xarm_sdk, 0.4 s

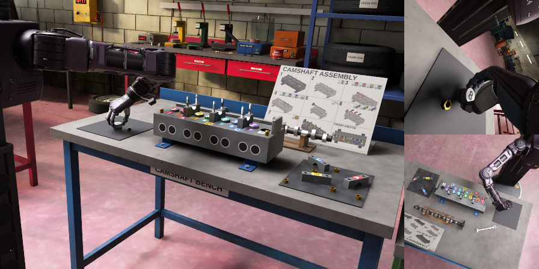R 445 -106 26, 18 29 -94, -85 53 0, 28, tips 13 17 105, 20 57 105, 5 58 105, -8 34 55, -18 33 50. Base. Camera -723 -892 445, 89 34 -31, 37 -93 5
arm.set_servo_cartesian([444.9, -105.8, 26.3, 179.9, 20.0, -122.1])
arm.set_gripper_position(293)
arm.move_thumb(12.5, 16.9, 104.5)
arm.move_index(20.2, 56.6, 105.2)
arm.move_middle(5.5, 58.0, 105.0)
arm.move_ring(-8.4, 33.8, 55.1)
arm.move_little(-18.1, 32.8, 49.9)
base.move(0.0, 0.0, 0.0)

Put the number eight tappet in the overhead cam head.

arm.set_servo_cartesian([445.5, -105.8, 35.7, 179.8, 20.0, -122.1])
arm.set_gripper_position(107)
arm.move_thumb(14.7, 35.9, 99.7)
arm.move_index(18.7, 48.6, 102.7)
arm.move_middle(5.0, 49.0, 101.5)
arm.move_ring(-8.4, 33.8, 51.8)
arm.move_little(-17.1, 33.9, 46.6)
base.move(0.0, -0.1, 0.0)
